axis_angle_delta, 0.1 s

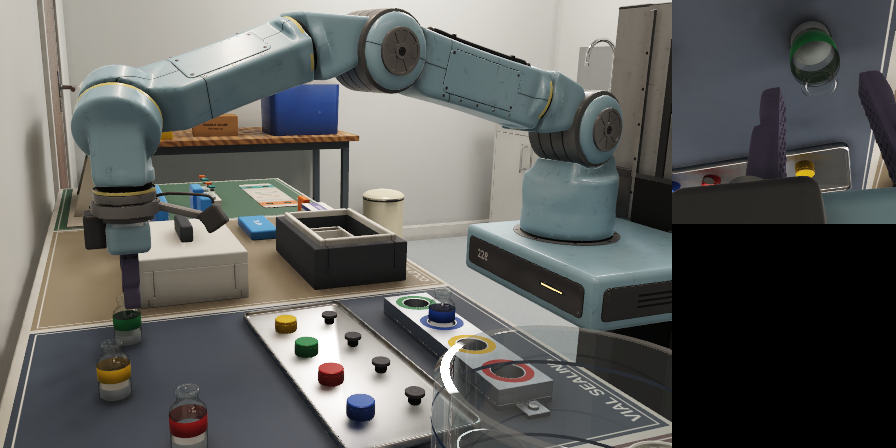R 754 155 63, 0 -1 -100, 0 -100 1, 42. Camera 778 872 308, -33 -91 -23, -94 34 1

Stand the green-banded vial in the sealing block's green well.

position: 0.4 -0.2 -2.2; rotation: 0.30 -0.79 -0.54 0.1
